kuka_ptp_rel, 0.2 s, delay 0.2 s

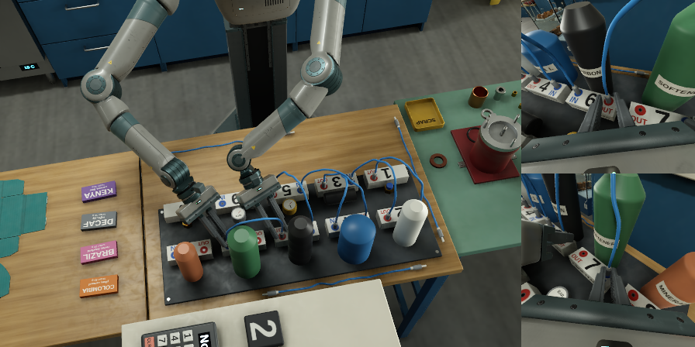R joints 61 46 -86 83 62 -22 11, 785 -236 870, 62 44 -65, 58 -82 0, 12. L joints 76 -12 -116 54 39 -77 114, 786 -68 872, 69 33 -64, 43 -90 0, 28. Torso joints 793. Base. Camera 1499 -174 2326, -54 5 -84, 16 99 -5

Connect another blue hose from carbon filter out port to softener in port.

R: PTP_REL {A1 0.07, A2 -0.09, A3 -0.14, A4 -0.28, A5 0.42, A6 0.14, A7 -0.35}
R: GRIP(21.9)
L: PTP_REL {A1 -0.09, A2 -0.13, A3 0.02, A4 -0.31, A5 0.03, A6 0.10, A7 -0.16}
L: GRIP(27.8)
